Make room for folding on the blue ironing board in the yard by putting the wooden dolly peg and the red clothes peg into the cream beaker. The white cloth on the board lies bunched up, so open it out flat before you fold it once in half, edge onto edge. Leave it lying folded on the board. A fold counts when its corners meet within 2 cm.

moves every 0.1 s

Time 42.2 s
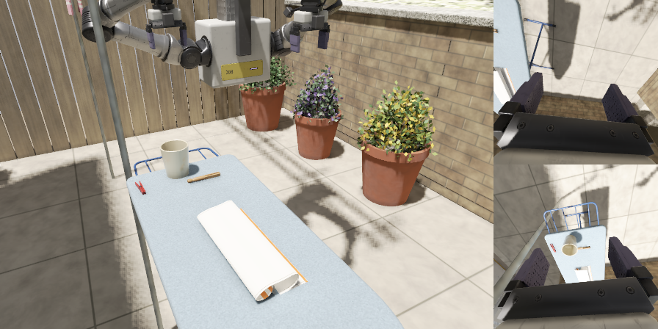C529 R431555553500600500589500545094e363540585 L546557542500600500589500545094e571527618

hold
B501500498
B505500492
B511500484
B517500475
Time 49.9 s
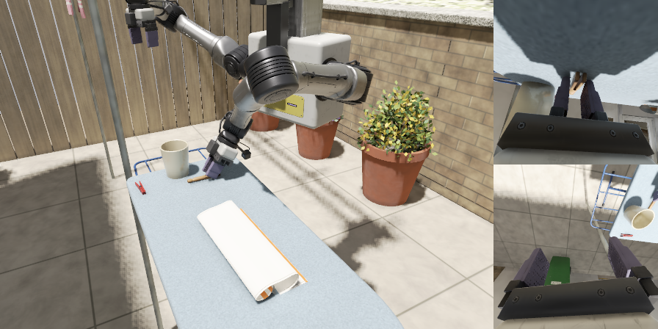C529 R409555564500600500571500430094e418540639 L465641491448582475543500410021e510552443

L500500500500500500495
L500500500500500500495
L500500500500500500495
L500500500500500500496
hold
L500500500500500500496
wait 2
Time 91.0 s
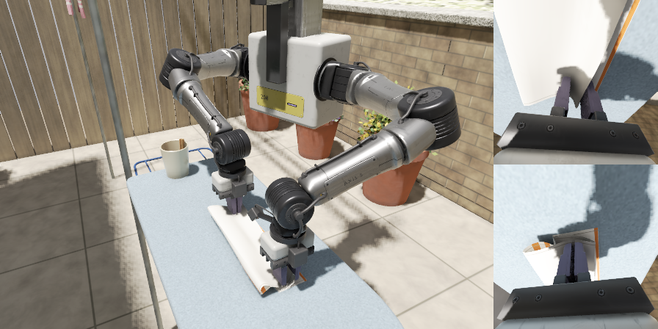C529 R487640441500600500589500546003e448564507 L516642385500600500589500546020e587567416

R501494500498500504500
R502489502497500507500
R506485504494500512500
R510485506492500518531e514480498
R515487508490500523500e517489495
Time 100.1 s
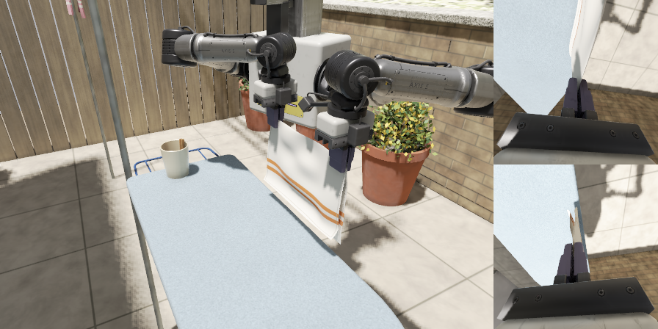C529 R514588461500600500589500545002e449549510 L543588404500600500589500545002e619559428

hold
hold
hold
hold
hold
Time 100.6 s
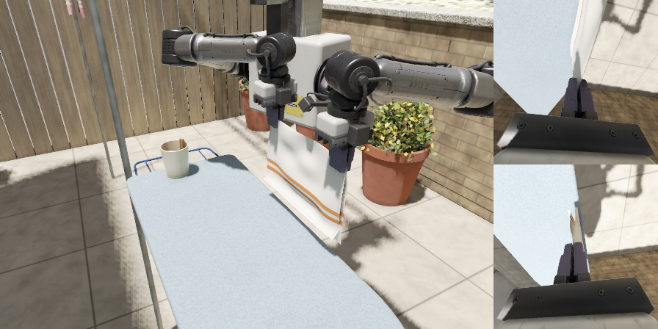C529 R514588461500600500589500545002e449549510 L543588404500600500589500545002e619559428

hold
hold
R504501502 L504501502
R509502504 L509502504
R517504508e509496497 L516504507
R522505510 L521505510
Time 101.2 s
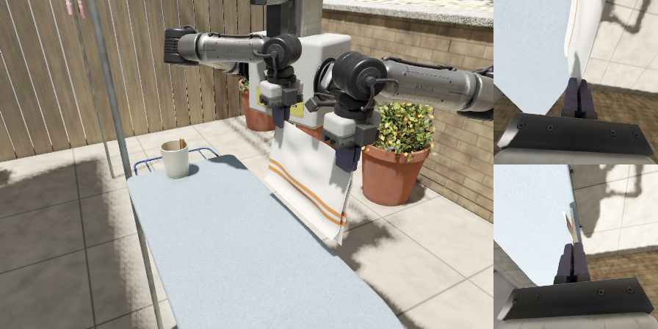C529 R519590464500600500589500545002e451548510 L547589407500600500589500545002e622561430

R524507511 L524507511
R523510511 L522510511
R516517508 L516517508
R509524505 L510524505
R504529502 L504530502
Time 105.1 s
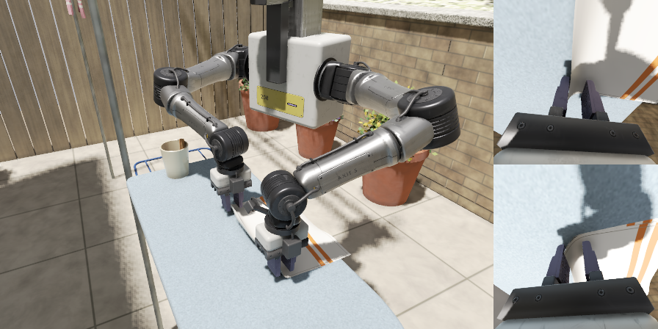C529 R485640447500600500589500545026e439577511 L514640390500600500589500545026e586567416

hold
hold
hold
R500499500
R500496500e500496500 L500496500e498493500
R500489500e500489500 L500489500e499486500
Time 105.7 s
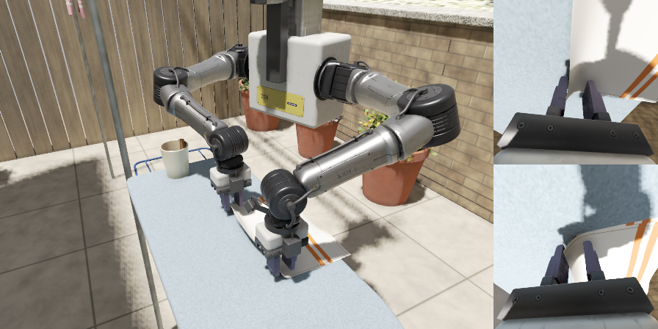C529 R485639447500600500589500545026e439576512 L514639390500600500589500545026e586566416

R500482499e500482500 L500482500e499481500
R500477499e500478500 L500477500e500479500
R500474500e500476500 L500473500e501478500
R500473500e499475500 L500473500e501476500
R500477500e500477500 L500478500e499477500
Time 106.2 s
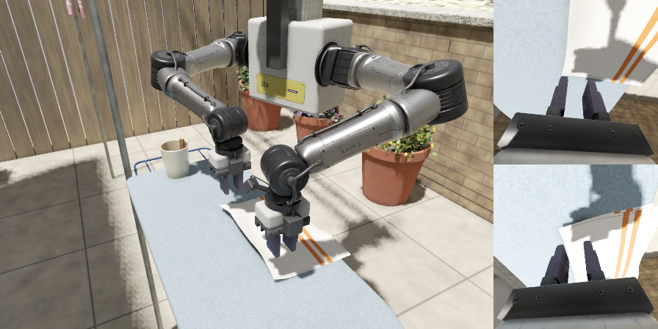C529 R485626446500600500589500545026e439565512 L514625390500600500589500545026e587554416

R500480500e500479500 L500481500e499479500
R500480500e500480500 L500480500e500481500
R500481500e500481500 L500480500e500481500
R500482500e500482500 L500482500e500482500
R500483500e500483500 L500484500e500482500
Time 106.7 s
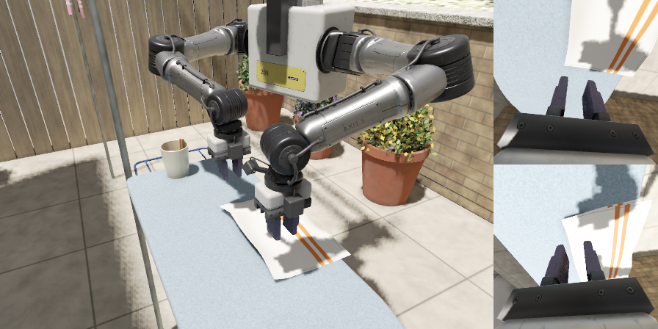C529 R485615446500600500589500545026e439554512 L514615390500600500589500545026e587543416

R500483500e500483500 L500484500e499482499
R500487500e500484500 L500487500e498483499
R500494500 L500493500e500490500
hold
hold
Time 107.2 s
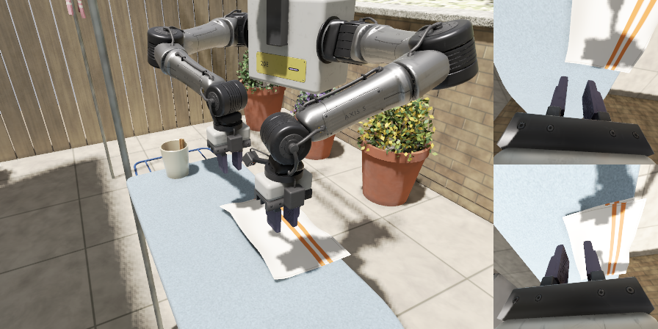C529 R485611447500600500589500545026e439548511 L514611390500600500589500545026e586537416

hold
hold
hold
L500500500 B500500508
B500500524
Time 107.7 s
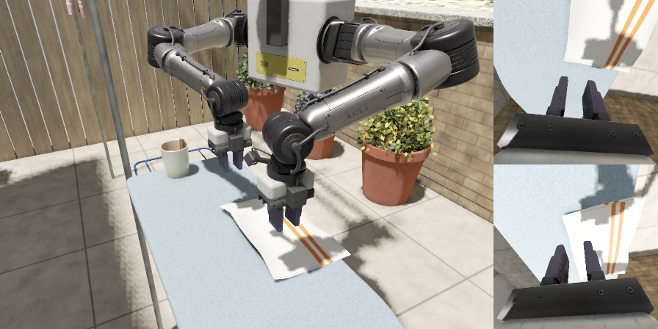C529 R487611446500600500589500546026e439548511 L516611389500600500589500546026e587537416

B500500542
B500500554
L501500500 B500500558
B500499553
B500499541
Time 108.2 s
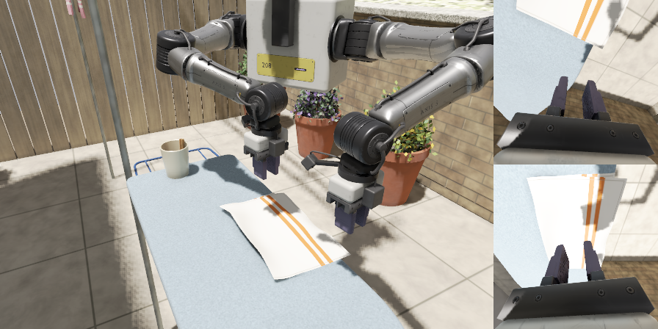C529 R509611438500600500578500562026e449548493 L549611388500600500578500563026e612537428

B500500522
hold
hold
hold
hold
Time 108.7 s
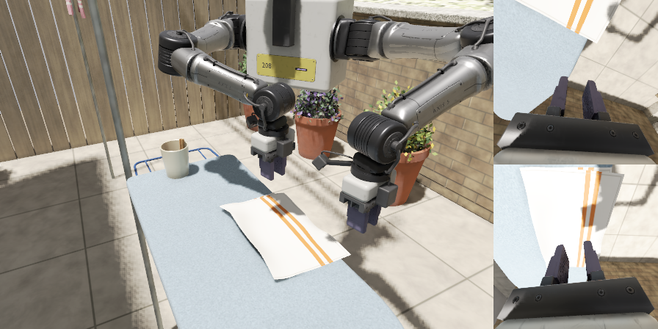C529 R512611437500600500577500564026e452548490 L552611389500600500577500564026e617537431

hold
hold
hold
R502504507498502504512 L499504505498502504512
R505509514496504508500 L498509510496504508500
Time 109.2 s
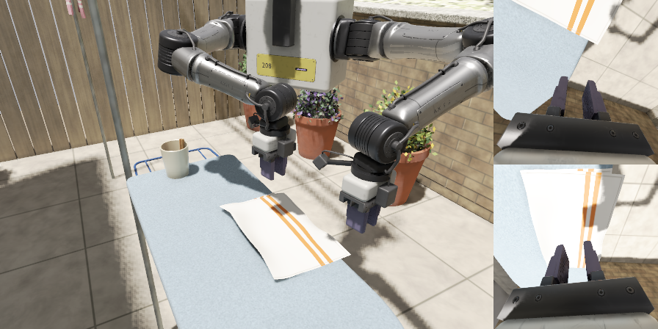C529 R512612439496600498578504562026e452548490 L552612390496600498578505563026e618537431

R509515526493506513500 L498516518493506513500
R512519534490508518500 L496520523490508518500
R514523540487510521500 L495523527487510522500
R515525541486510523500e537505489 L496525528486510523500
R516526536486508523500e540527491 L501526526486508523500e519510512
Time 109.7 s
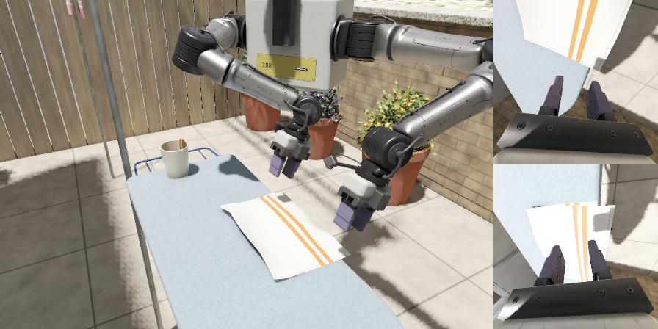C529 R519624458460589480577545545038e463546486 L550624403461590480578544545038e634546439

R517527528486506522500e543538494 L506527522486506522500e529521522
R516527518489503519500e537546499 L509526515488503520500
R515525511492501515500e524560507 L513526511492501516500
R510524506494501512500e514563513 L508523506494501513500
R503525502496501508500e509548513 L504525501496500508500
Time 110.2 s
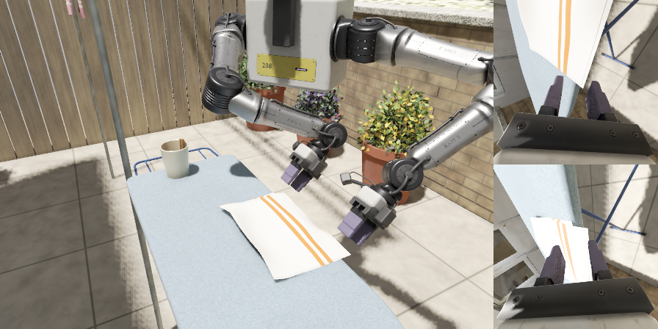C529 R526638466435569468562572531038e480573488 L554638409435569468562572531038e646557448

R497522499498500505500e503529510 L499523499498500504500
R491515496 L492516496
R487509494 L487509493
R486505493 L486504493
R488503494 L488502494
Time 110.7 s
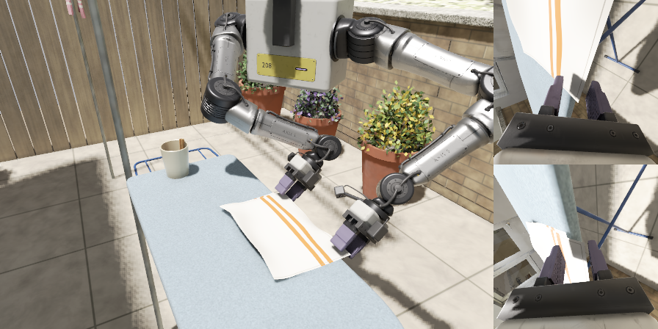C529 R520644463433567467560575530038e478581491 L549644407434567467560574530038e642564446

R491502496 L492501496
R495501497 L495501497
hold
hold
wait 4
R500500501500500500462 L501500501500500500462
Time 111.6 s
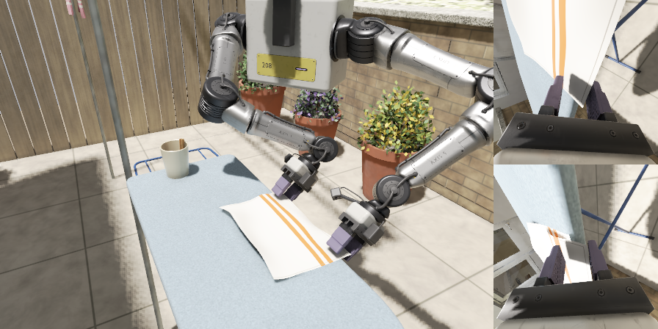C529 R519645462433567467560574530038e476581491 L547644405434567467560574530038e639565445

R501500501
hold
hold
hold
hold
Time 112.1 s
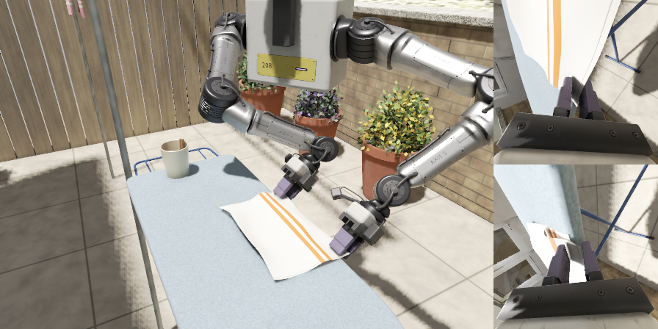C529 R519644463433567467560574530019e476581491 L547644406434567467560574530012e640565445

hold
hold
hold
hold
hold
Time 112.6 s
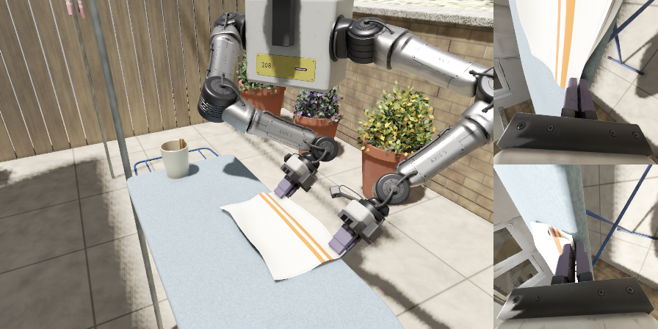C529 R518643462432565467558576529006e476580491 L546642405432565466558576530002e640565445

hold
hold
R503500502 L505505503
R502496502 L504500502
R499489501 L501492501
R497483500 L497482499
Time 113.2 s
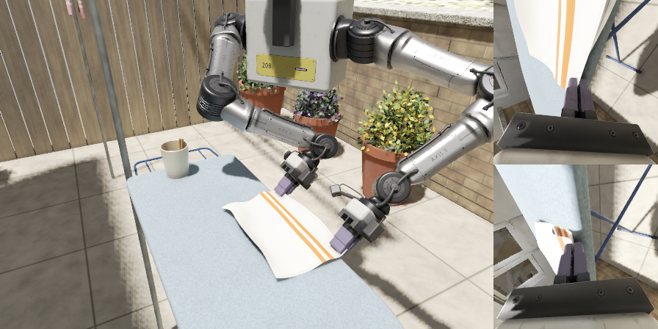C529 R518641462433566467559575529002e475579490 L547641405434567467560574530002e640563444

R492475496 L492474496
R488471493 L488471493
R486470493e485473495 L486470493
R486472494e489464493 L486471494
R489478495e493468494 L489478495e493486495
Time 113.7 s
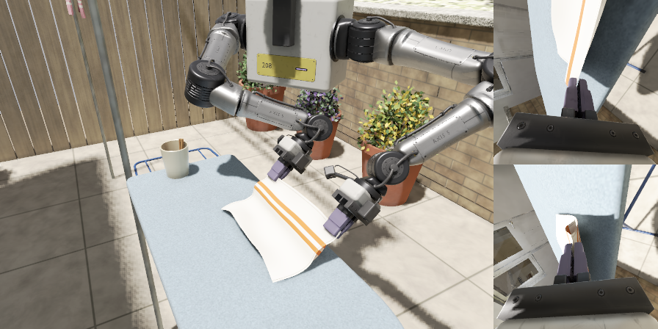C529 R512626459434567467560574530002e467566488 L541626402434567467560574530002e638554442

R492485496500500500500e495478497 L492486496e495490496
R497493499e498489499 L496493499e498495498
R499498500
hold
hold
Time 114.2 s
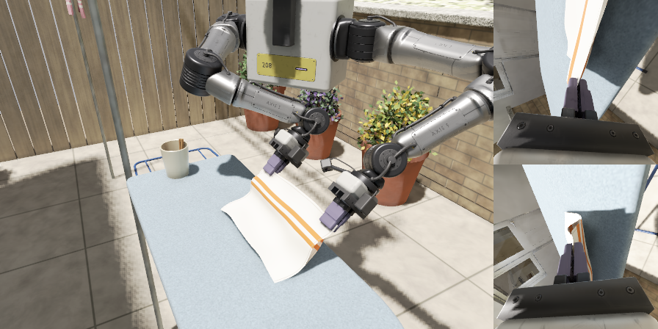C529 R510622458433567467560574530002e466560487 L539622401434567467560574530002e637552441

hold
hold
R503504501 L502504501
R506509503 L505509502
R509516505 L509515504
R512521506 L513520506
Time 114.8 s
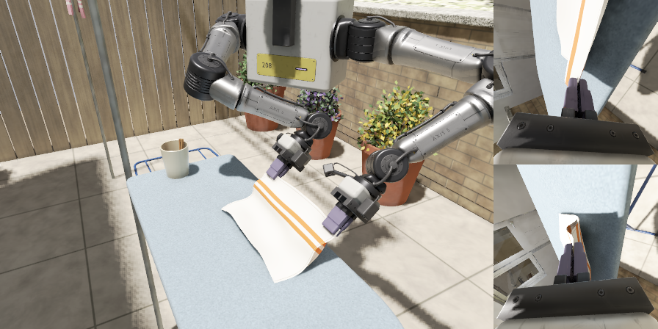C529 R513627460433567467560574530002e469563487 L541627403434567467560574530002e638554442

R513524506 L514524507
R513524506 L513525506
R510523505 L510523505
R508520504 L508520503
R506518503 L506518503
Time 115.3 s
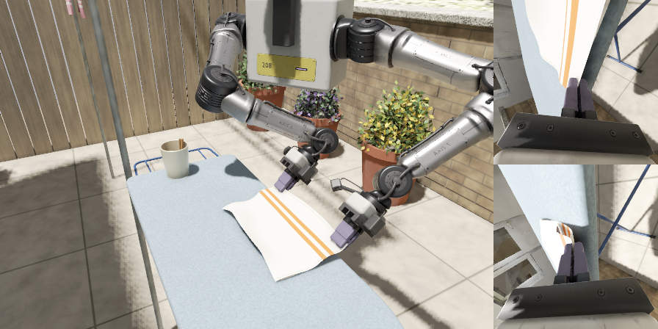C529 R518639462433567467560574530002e476572488 L547639405434567467560574530002e640561444

R506517503 L505517503
R504513502 L504513502
R502508501 L502508501
R503507502 L503506501
L503505502500500499500
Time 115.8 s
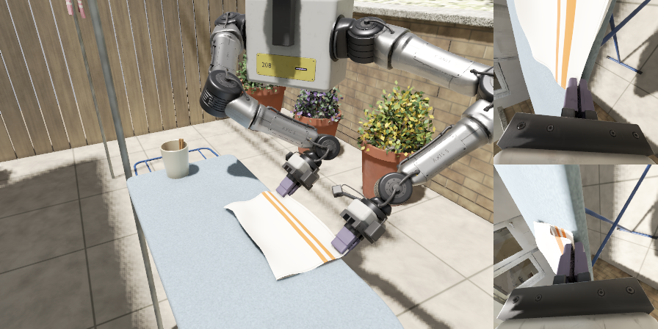C529 R519642463432565466558576529003e479576489 L548642406433566467559575530002e641565446

hold
R502505502
hold
R502505502502499498530 L503505502500500498532
Re499498499
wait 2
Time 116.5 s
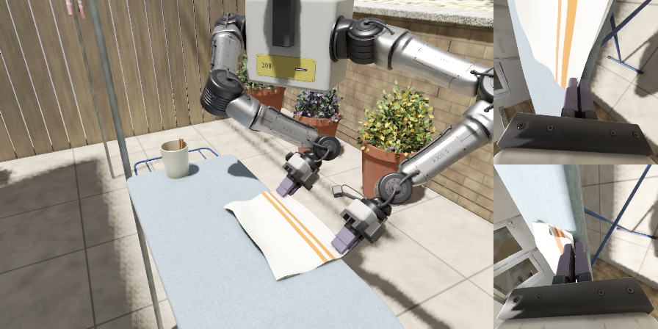C529 R520643463433566466559576529009e479575489 L548642406432565466559576529002e641565446

R500502501501500498500
hold
hold
hold
R501500501
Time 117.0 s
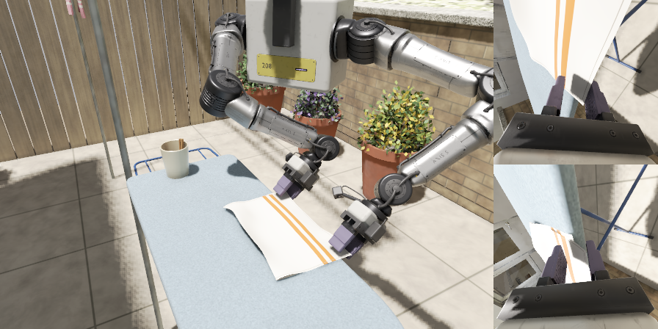C529 R520644463434567467560574530034e478575489 L548644406434567466560574530034e641565446

hold
hold
hold
L501500500
R500500502
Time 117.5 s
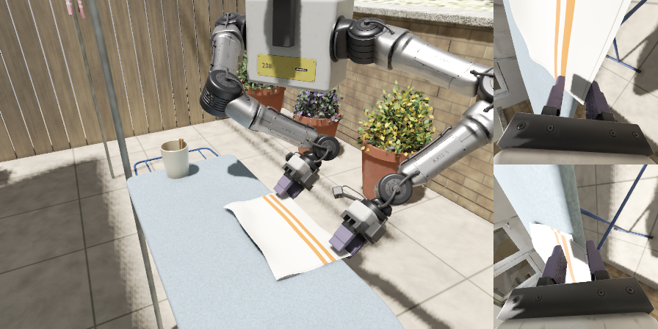C529 R520644463434567467560574530034e478575489 L548644406434567467560574530034e641565446

R499499503 L501499499
R499498504 L502498499
R499496504 L502496499
R499493502 L501493499
R499491500 L500491499
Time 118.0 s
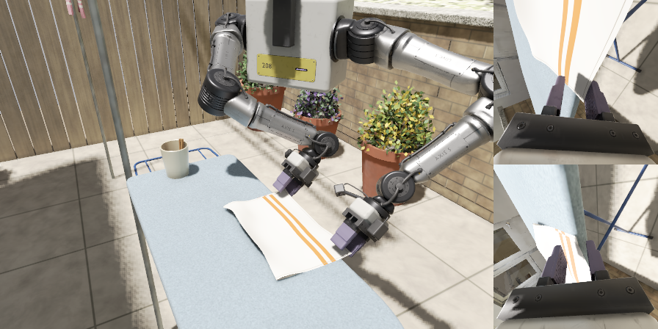C529 R519641465434567467560574530034e477575489 L549641406434567466560574530034e642563446

R500491500 L500490499
R500491500 L500491500e501491499
R497493499 L497494499e498493497
R494496497 L494496497
R493499497 L493498497
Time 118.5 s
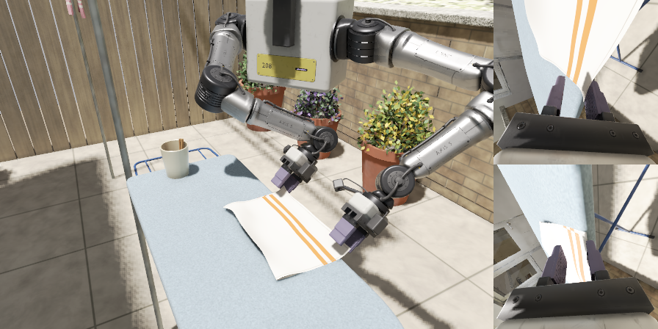C529 R518638464434567467560574530034e475572488 L547638405434567466560574530034e641560445

R495500498 L495500498
R498500499 L497501499
hold
hold
hold
R503503499 L503502501
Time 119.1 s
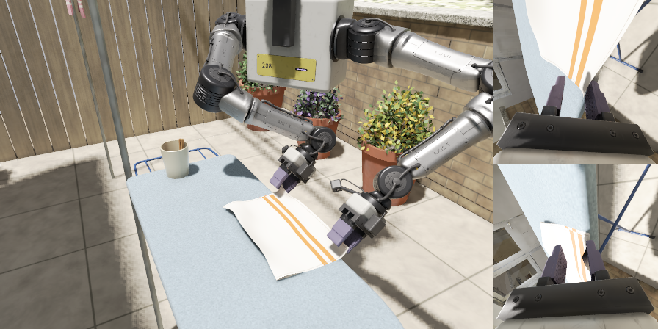C529 R517638464434567467560574530034e474572488 L546638404434567467560574530034e640560444

R506505499500500500484 L505505502500500500484
R505504500 L504504502
hold
hold
R500500499
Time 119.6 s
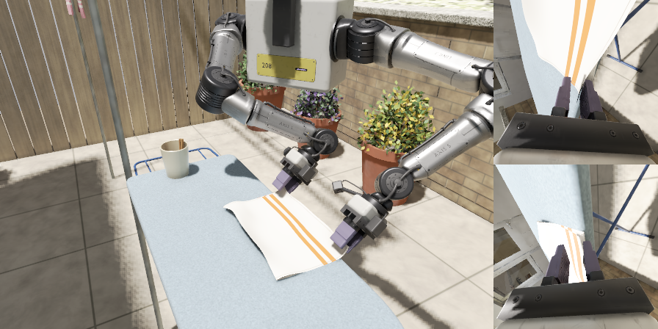C529 R518639463434567467560574530020e476573488 L548639405434567466560574530018e641561445

hold
L500501500
R500504500 L500504500
R500508501 L500508501
R501506501
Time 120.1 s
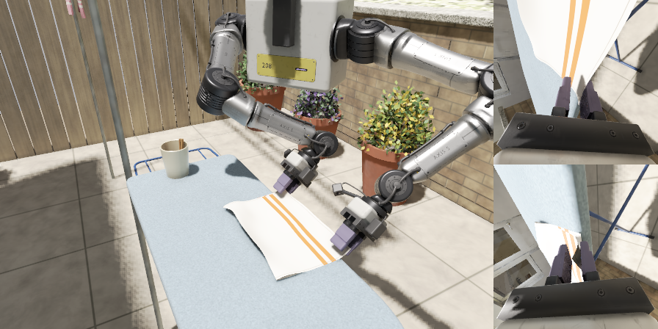C529 R518641463434567467560574530018e476574489 L548641405434567467560574530018e640562445

L500502500
hold
hold
hold
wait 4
R499501500500500500482 L500500500501500500482
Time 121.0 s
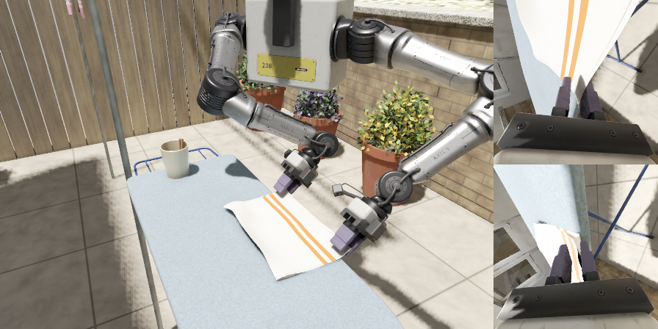C529 R519641463434567467560574530018e477574489 L548641405434567467560574530018e640563445

hold
R500500500 L500500500
hold
hold
hold
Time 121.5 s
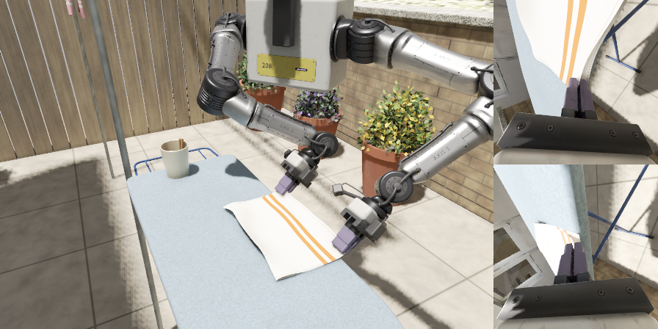C529 R519641463434567467560574530002e476574489 L548641405434567467560574530002e640562445

hold
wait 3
R499496499 L499496499
R497492499 L497491499
R494485497 L494485497
R492480496 L492480496
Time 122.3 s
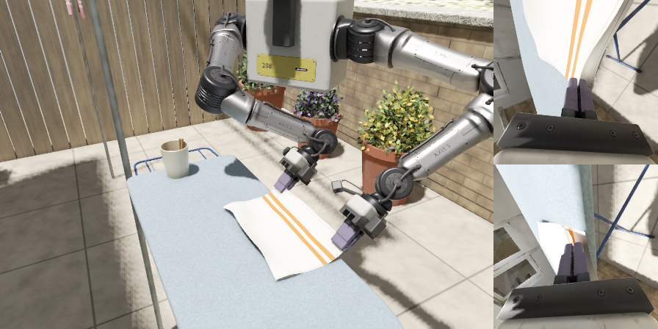C529 R517638463434567467560574530002e475572488 L547638405434567467560574530002e640560444

R488475494e487480497 L488475494
R485472493 L485472493
R483471492 L483471492
R483473492 L483473492
R487478493e489479499 L487479494
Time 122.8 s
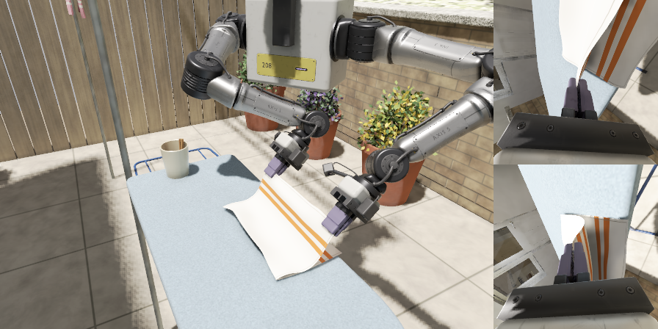C529 R510623459434567467560574530002e466561487 L539623401434567467560574530002e636552440

R491486496e494482499 L492486496
R496493498e498488499 L496493498
Re501495499
L500500500e499497499
hold
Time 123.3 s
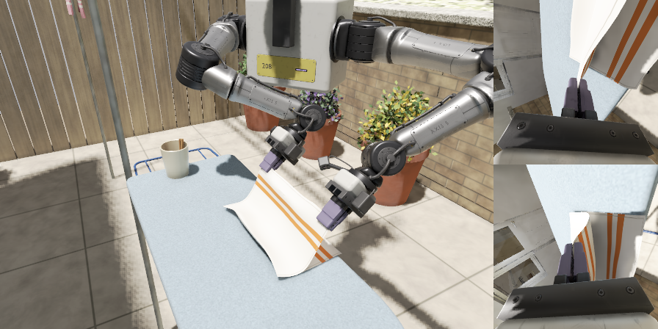C529 R507619458434567467560574530002e464556487 L537620400434567467560574530002e635550439

hold
hold
hold
hold
L500500501
hold
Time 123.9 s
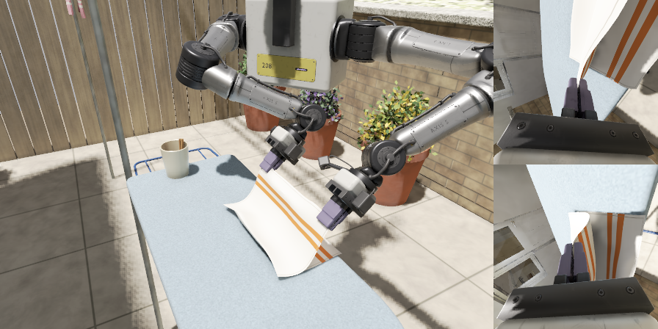C529 R507619458434567467560574530002e464556487 L537619400434567467560574530002e635549439

hold
hold
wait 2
R496493498 L497493498499500500500
R491484495500500501500e495482500 L492484495499500501500
R484471491e492466501 L484471491e497494498
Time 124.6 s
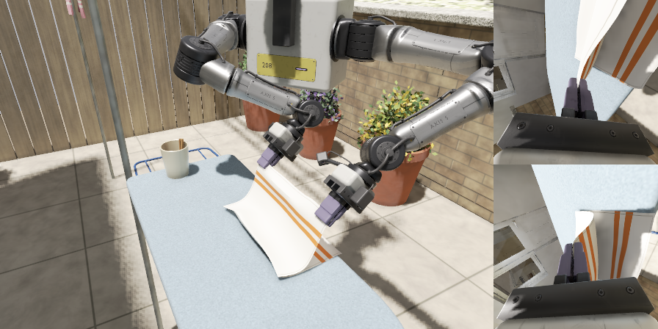C529 R505615456433566467559575530002e463552487 L534615398433566467559575530002e634548439

R480462488499500502500e491453503 L479462487500500501500e488479493
R476455486e489449506 L476456486499500502500e484474492
R475452485499500502500e486451510 L475451484e485479493
R473451485499500502500e489449513 L474452486499500502500e485483494
R473451487499500503500e488453516 L472451487499500503500e482481493
